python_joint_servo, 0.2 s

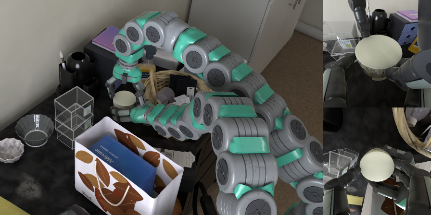R joints -21 19 9 6 -10 32 154, 771 -129 213, 0 0 -100, -86 -51 0, 69, tips 0 -44 145, 12 42 147, -12 42 147. L joints -33 14 -3 26 47 -11 67, 767 -128 171, 87 -11 -48, -13 -99 0, 70, tips 0 46 145, 12 -41 147, -12 -41 147. Camera 33 705 1244, 42 -60 -69, -74 -66 13
right.servo_j([-0.361, 0.339, 0.159, 0.112, -0.167, 0.551, 2.682])
right.gripper.move(0.069)
right.move_thumb(0.000, -0.044, 0.145)
right.move_index(0.012, 0.042, 0.147)
right.move_middle(-0.012, 0.042, 0.147)
left.servo_j([-0.575, 0.249, -0.050, 0.458, 0.821, -0.191, 1.168])
left.gripper.move(0.070)
left.move_thumb(0.000, 0.046, 0.145)
left.move_index(0.012, -0.041, 0.147)
left.move_middle(-0.012, -0.041, 0.147)

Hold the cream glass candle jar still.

right.servo_j([-0.355, 0.340, 0.155, 0.111, -0.163, 0.553, 2.633])
right.gripper.move(0.054)
right.move_thumb(0.000, -0.009, 0.136)
right.move_index(0.012, 0.013, 0.141)
right.move_middle(-0.012, 0.013, 0.141)
left.servo_j([-0.576, 0.249, -0.051, 0.457, 0.831, -0.191, 1.164])
left.gripper.move(0.055)
left.move_thumb(0.000, 0.012, 0.138)
left.move_index(0.012, -0.010, 0.139)
left.move_middle(-0.012, -0.010, 0.140)
